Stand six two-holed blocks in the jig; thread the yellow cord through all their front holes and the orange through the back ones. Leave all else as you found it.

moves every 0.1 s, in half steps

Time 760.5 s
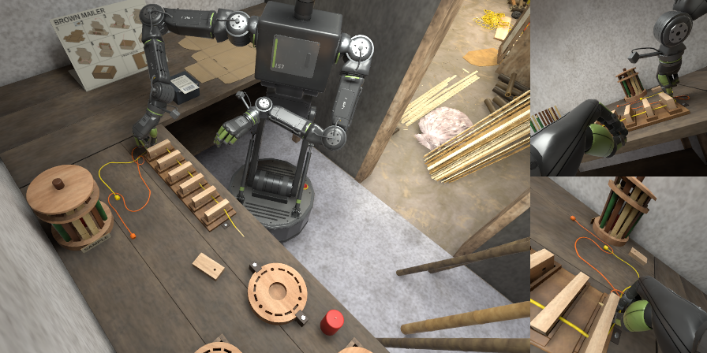C550 R418737474506600495427501432000t515539626i517554626m506544573r490540565l479539559e416657561 L481728479444577470544558568000t516459624i524450625m506450625r490459560l478460555e588711477

Rt500503499i500498499
R502498501t500498499i499503500m500500501r500500501
Rt500494499i498510501l500500501
R500500503t501495499i499509500
R494506505503500502500t500495499i499509499
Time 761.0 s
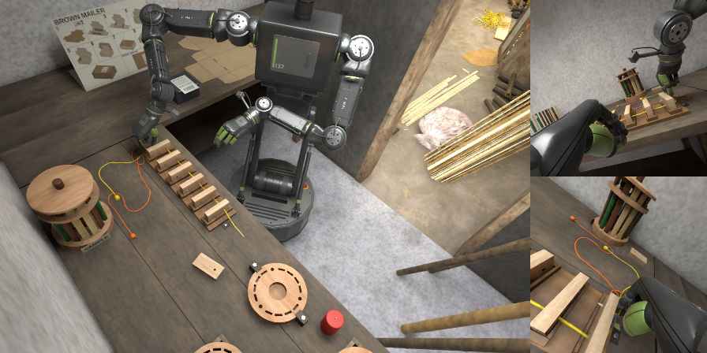C550 R417736474506600495427501432002t515534625i515559627m506544574r490540566l478539559e416657562 L481728479444577470544558568000t516459624i524450625m506450625r490459560l478460555e588711477

R484510508506500505500t500498500i500503498
R482512507508500506500
R482512507505500506500
R491508506504500505500
R498502503
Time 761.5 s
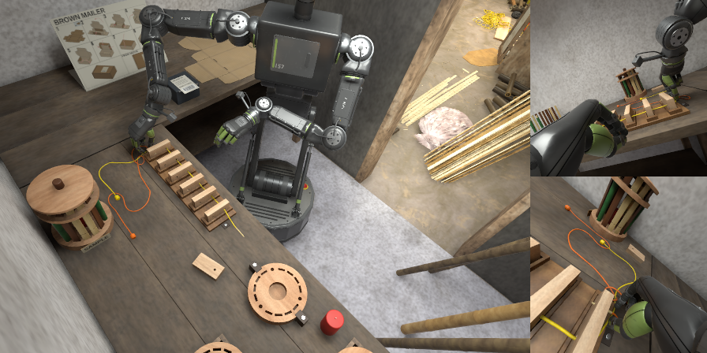C550 R413739475501600500427501432006t515532625i516562625m506544574r490540566l478539559e416657561 L480728479444578470544558568000t516459624i524450625m506450625r490459560l478460555e588711477

hold
hold
hold
R503500502t500507500i500496500
R505500504
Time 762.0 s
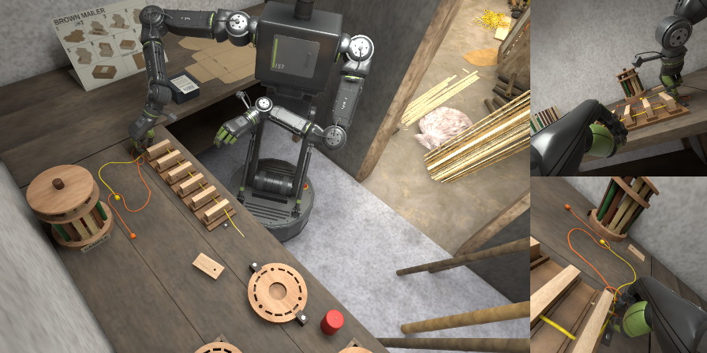C550 R413739475501600500427501432002t515535625i516560625m506544574r490540566l478539559e416657560 L481728479444577470544558568000t516459624i524450625m506450625r490459560l478460555e588711477

R505500504t500506499i500495500
Rt500506499i501495500
Rt500505500i501495500
Ri501495500
R507496500497500498500t500505500i501495499
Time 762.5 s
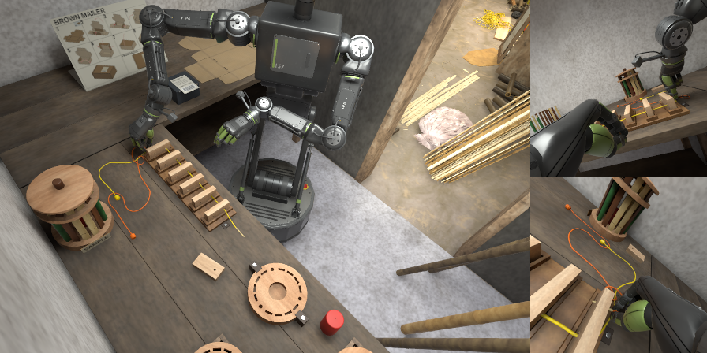C550 R413739476501600500427501432000t515540625i517555626m506544574r490540566l478539559e416657561 L481728479444577470544558568000t516459624i524450625m506450625r490459560l478460555e588711477

R511492498495500496500t500506499i501493498
R515492496495500496500t500507499
R518492493495500496500t500503499i500498500
R518496493495500496500t500503498i500497499m500500499r500500499
R516498495495500496500i500496499l501500499
